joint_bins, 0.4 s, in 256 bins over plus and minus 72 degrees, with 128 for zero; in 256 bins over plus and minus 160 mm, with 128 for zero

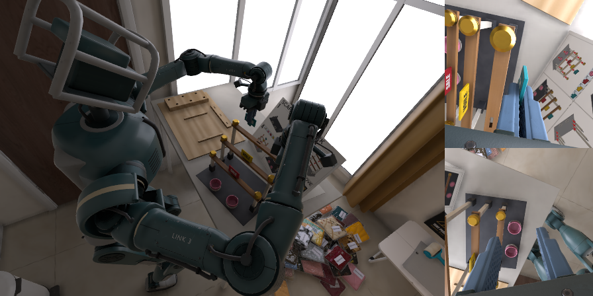R joints 117 43 -91 92 110 -106 96, 458 -218 379, 1 0 -100, -71 -70 0, 41. L joints 99 24 -84 77 -84 101 -15, 526 114 285, -1 0 -100, 93 37 -1, 3. Torso joints 392. Base. Camera 158 -492 869, 26 62 -74, 95 -31 8

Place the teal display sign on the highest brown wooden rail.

127 128 128 129 128 129 128 94 128 107 127 113 128 125 137 0 132 128 128 128
